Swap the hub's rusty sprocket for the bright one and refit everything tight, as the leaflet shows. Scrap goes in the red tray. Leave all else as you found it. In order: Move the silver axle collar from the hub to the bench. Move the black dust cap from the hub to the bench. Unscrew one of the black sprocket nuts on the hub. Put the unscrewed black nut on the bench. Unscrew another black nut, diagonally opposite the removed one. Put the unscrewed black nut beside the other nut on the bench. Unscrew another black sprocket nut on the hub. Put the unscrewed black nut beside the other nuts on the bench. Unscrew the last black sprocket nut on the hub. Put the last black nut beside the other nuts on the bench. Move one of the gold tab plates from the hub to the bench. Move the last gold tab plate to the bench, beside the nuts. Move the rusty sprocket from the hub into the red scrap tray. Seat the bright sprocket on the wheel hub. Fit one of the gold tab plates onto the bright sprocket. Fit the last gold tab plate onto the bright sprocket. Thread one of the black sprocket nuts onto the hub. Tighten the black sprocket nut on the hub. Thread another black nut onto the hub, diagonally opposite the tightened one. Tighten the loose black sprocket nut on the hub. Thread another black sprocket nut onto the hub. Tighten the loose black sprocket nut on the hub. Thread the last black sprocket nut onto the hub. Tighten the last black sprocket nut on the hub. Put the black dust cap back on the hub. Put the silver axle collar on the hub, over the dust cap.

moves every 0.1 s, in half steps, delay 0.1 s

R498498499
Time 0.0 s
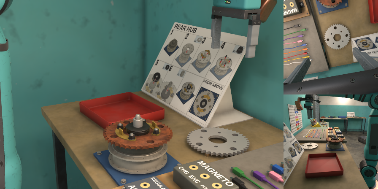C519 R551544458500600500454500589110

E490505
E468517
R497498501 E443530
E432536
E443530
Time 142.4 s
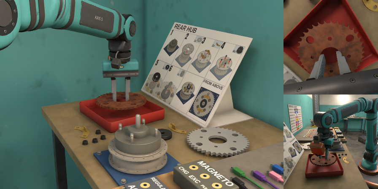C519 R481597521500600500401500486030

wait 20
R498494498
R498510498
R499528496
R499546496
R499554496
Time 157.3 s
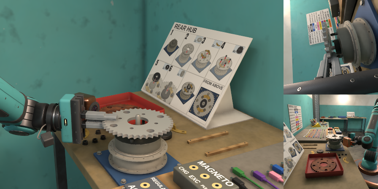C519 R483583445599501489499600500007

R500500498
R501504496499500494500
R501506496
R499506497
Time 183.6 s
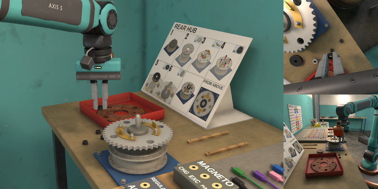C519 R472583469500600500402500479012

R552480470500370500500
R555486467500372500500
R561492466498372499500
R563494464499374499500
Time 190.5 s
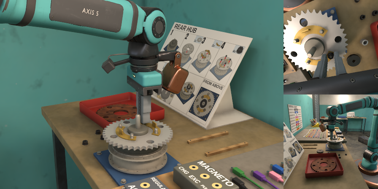C519 R499587454500600500445500583018

R499498497502356501500
R499498499501356501500
R499498498500356500500
R497498499500356500500
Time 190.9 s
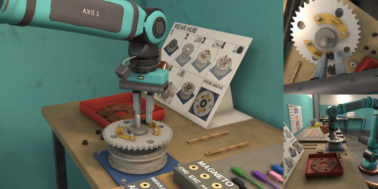C519 R499587454500600500401500515018

R500498498500356500500
R500498498500356500500
R501498498500356500500
R499496497500356500500
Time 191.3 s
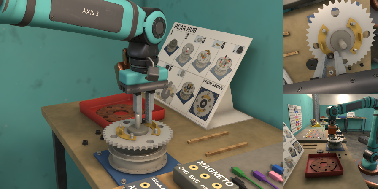C519 R499587454500600500416500446018

R498498499500356500500
R499498498500358500500
R499498498500392500500
R499498498500438500500
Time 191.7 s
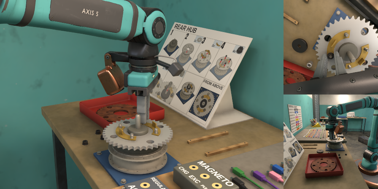C519 R499587454500600500490500401018

hold
R498498498
hold
hold
R498498498500546500482
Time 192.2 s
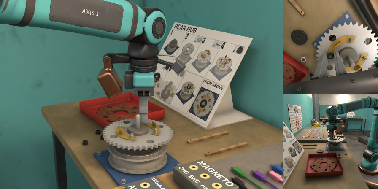C519 R498587454500600500500500400018

R500498498500592500500
R500498498500630500500
R500498498500642500500
R498498496500644500500
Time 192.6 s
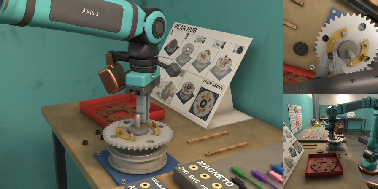C519 R499587454500600500443500418012

R498498497500644500500
R500498497500644500500
R499498497500644500500
R499498497500644500500
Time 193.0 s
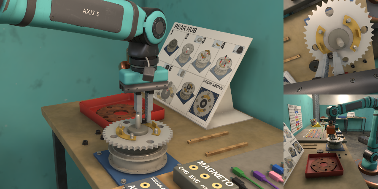C519 R499587454500600500401500486012

R499498496500644500500
R498498496500644500500
R499498496500644500500
R498498496499644498500
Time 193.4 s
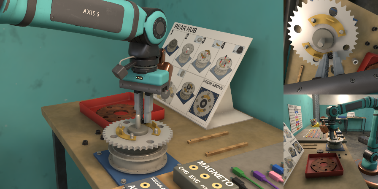C519 R499587454500600500417499555012

R497498497499644498500
R498498496498644499500
R497498496500644500500
R499498498500644500500
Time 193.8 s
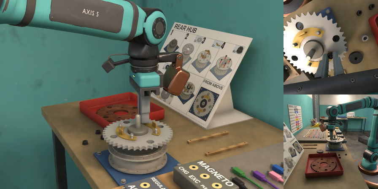C519 R499587454500600500495500600012

R498498498500644500500
R498498498500644500500
R499498496498646501500
R498498497498646501500
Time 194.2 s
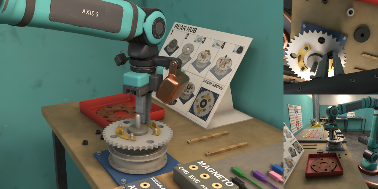C519 R499587454501600500571499571012

R497498497499644501500
R498498499500644500500
R499498497500644500500
R498498498500642500500
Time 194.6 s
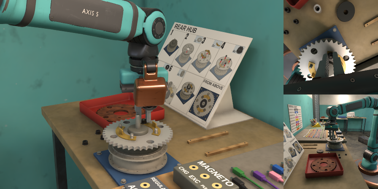C519 R499587454500600500600500495012

R498498498500606500500
R500498498500562500500
hold
hold
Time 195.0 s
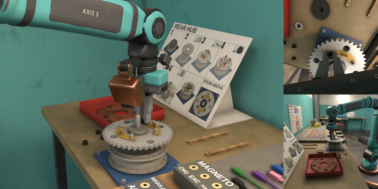C519 R499587454500600500587499450012

hold
hold
R499496498500454500510
R499496498500408500506
R499496498500370500500
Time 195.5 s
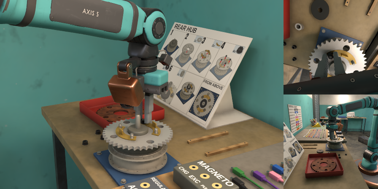C519 R499587454500600499592500460022

R499496498500358500500
R498496498500356500500
R498496498500356500500
R499498498500356500500
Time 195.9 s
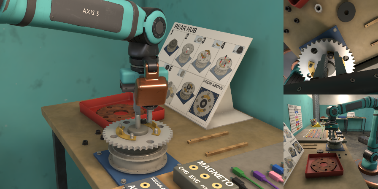C519 R499587454500600500592500538018

R499498497500356500500
R498498499500356500500
R499498498501356502500
R499498498501356502500
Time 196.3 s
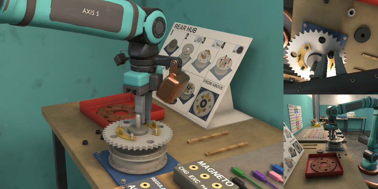C519 R499587454500600499534500594018

R500498498502356500500
R498498498502356500500
R498498498502356500500
R499498497500356500500
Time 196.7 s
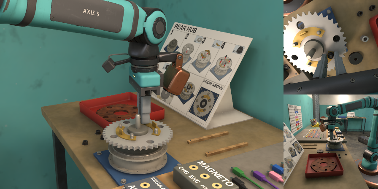C519 R499587454500600500453500589018

R499498497500356500500
R499496499500356500500
R499496498500356500500
R499498498500356500500
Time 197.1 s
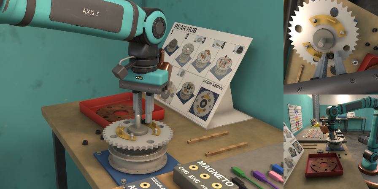C519 R499587454500600500403500525018

R500498498500356500500
R498498498500356502500
R499498498499356502500
R499498497502356501500
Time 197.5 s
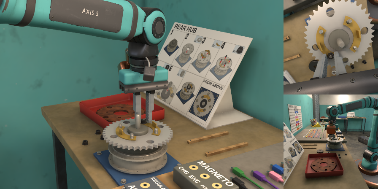C519 R498587454500600500416500446018

R498498499502356501500
R499498498500358500500
R499500498500392500500
R499498498500438500500
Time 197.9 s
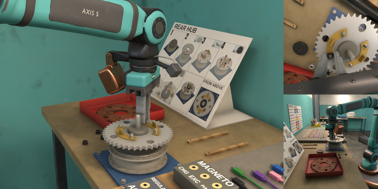C519 R498587454500600500473500404018

R500498498
hold
hold
hold
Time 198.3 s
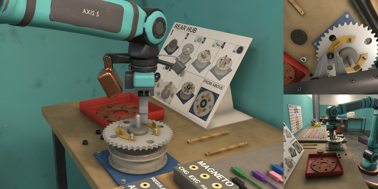C519 R499587454500600500500500400018

R498498498500546500482
R498498498500592500500
R498498498500630500500
R497498496500642500500
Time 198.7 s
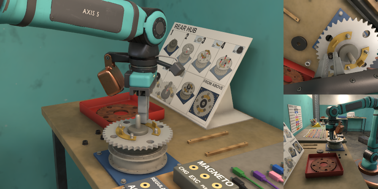C519 R499587454500600500462500408012

R498498496500644500500
R498498497500644500500
R499498499500644500500
R499498497500644500500
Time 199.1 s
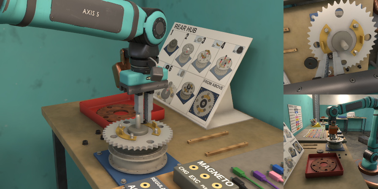C519 R499587454500600500406500466012

R499498497500644500500
R498498498500644500500
R498498498500644500500
R499498498500644500500
